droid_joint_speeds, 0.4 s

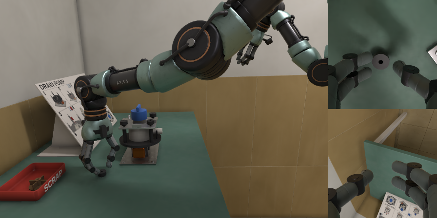R joints 13 -3 132 -3 -112 -146, 506 -232 311, 54 0 -84, -68 58 -44, 24, tips 0 -21 145, 12 20 146, -12 20 146. L joints 35 24 42 20 -80 72, 556 468 34, 0 0 -100, 0 -100 0, 27, tips 0 23 146, 12 -21 147, -12 -21 146. Torso joints 823. Base. Camera -8 730 349, 71 -66 -24, -68 -73 -3

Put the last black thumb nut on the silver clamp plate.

[0.00, 0.00, 0.00, 0.00, 0.00, 0.00, 0.81, 0.000, 0.000, 0.000, 0.000, 0.000, 0.000, 0.000, 0.000, 0.000, 0.09, -0.03, -0.27, -0.04, 0.18, -0.06, 0.79, 0.000, 0.000, 0.000, 0.000, 0.000, 0.000, 0.000, 0.000, 0.000, 0.000, 0.000, 0.000, 0.000]
